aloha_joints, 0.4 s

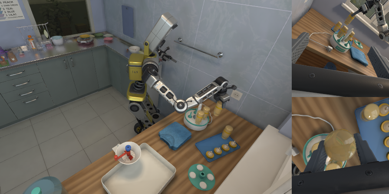R joints 61 40 -34 84 -120 101 2, 565 -289 273, 32 13 -94, 39 -92 0, 49. L joints -20 11 66 131 -60 97 -28, 251 307 305, 62 -78 -7, -70 -60 40, 110. Torso joints 393. Base. Camera 74 -1165 988, -4 78 -62, 100 7 3
[-0.344, 0.194, 1.145, 2.292, -1.049, 1.691, -0.482, 1.00, 1.070, 0.706, -0.595, 1.475, -2.092, 1.760, 0.029, 0.44, 0.393, 0.000, 0.000, 0.000]

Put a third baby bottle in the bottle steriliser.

[-0.344, 0.192, 1.143, 2.290, -1.050, 1.693, -0.486, 1.00, 1.187, 0.774, -0.749, 1.699, -1.823, 1.783, 0.036, 0.35, 0.394, 0.000, 0.000, 0.000]
